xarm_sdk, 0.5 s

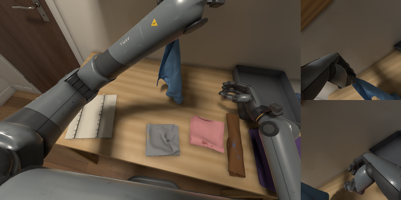R 522 -246 137, 42 87 -27, 90 -43 1, 30, tips 17 23 124, 26 70 125, 6 70 125, -15 70 121. L 558 -8 346, 17 -1 -99, -98 5 -17, 0, tips 17 -37 124, 24 -50 125, 6 -48 125, -13 -48 121. Base. Head 8 55. Camera 122 10 580, 57 8 -82, 14 -99 0
right.set_servo_cartesian([522.4, -245.7, 137.3, 177.9, -74.4, 66.7])
right.set_gripper_position(266)
right.move_thumb(16.9, 23.3, 123.6)
right.move_index(25.6, 69.9, 124.5)
right.move_middle(5.6, 69.7, 124.8)
right.move_ring(-14.7, 70.2, 121.3)
left.set_servo_cartesian([557.6, -7.9, 345.7, -170.2, -0.2, -93.0])
left.set_gripper_position(0)
left.move_thumb(16.5, -36.8, 124.3)
left.move_index(23.7, -50.1, 124.8)
left.move_middle(5.6, -47.9, 124.6)
left.move_ring(-12.6, -47.7, 121.3)
base.move(0.0, 0.0, 0.0)
head.move(7.9, 55.1)

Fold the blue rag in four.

right.set_servo_cartesian([522.7, -245.5, 137.3, 177.8, -74.4, 66.7])
right.set_gripper_position(268)
right.move_thumb(16.8, 23.5, 123.5)
right.move_index(25.9, 69.1, 124.5)
right.move_middle(5.6, 69.7, 124.3)
right.move_ring(-15.1, 70.6, 121.4)
left.set_servo_cartesian([557.8, -8.1, 345.6, -170.2, -0.2, -93.0])
left.move_thumb(18.7, -55.3, 117.6)
left.move_index(22.7, -40.6, 121.3)
left.move_middle(5.6, -43.0, 122.2)
left.move_ring(-12.2, -47.7, 121.3)
